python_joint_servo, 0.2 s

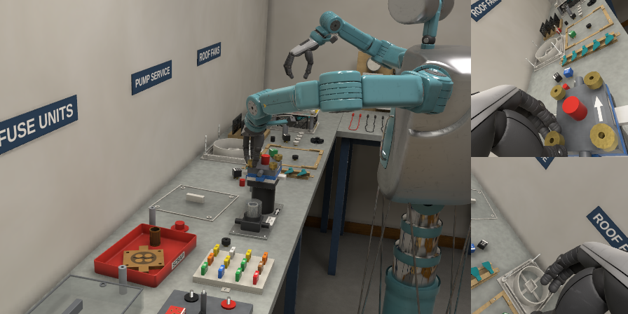R joints 81 74 -50 114 81 -81 24, 473 -339 346, 1 0 -100, 97 26 1, 36, tips 14 21 124, 24 72 125, 6 73 125. L joints 106 52 -115 98 107 -38 -22, 515 199 176, -1 1 -100, -53 85 1, 15, tips 16 -32 124, 24 -61 125, 7 -63 125. Torso joints 332. Base. Camera 190 1695 699, 23 -92 -32, -97 -26 4
right.servo_j([1.413, 1.283, -0.876, 1.997, 1.416, -1.408, 0.413])
right.gripper.move(0.036)
right.move_thumb(0.014, 0.021, 0.124)
right.move_index(0.024, 0.072, 0.125)
right.move_middle(0.006, 0.073, 0.125)
left.servo_j([1.848, 0.900, -2.002, 1.711, 1.875, -0.656, -0.379])
left.gripper.move(0.015)
left.move_thumb(0.016, -0.032, 0.124)
left.move_index(0.024, -0.061, 0.125)
left.move_middle(0.007, -0.063, 0.125)
torso.move(0.332)
base.move(0.000, 0.000, 0.000)

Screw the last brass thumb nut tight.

right.servo_j([1.415, 1.282, -0.876, 1.997, 1.416, -1.411, 0.413])
right.move_thumb(0.015, 0.021, 0.124)
right.move_index(0.024, 0.073, 0.125)
left.servo_j([1.788, 0.893, -1.919, 1.643, 1.978, -0.741, -0.578])
left.gripper.move(0.000)
left.move_thumb(0.016, -0.059, 0.113)
left.move_index(0.022, -0.049, 0.121)
left.move_middle(0.006, -0.048, 0.119)
torso.move(0.331)
base.move(0.000, 0.000, -0.001)
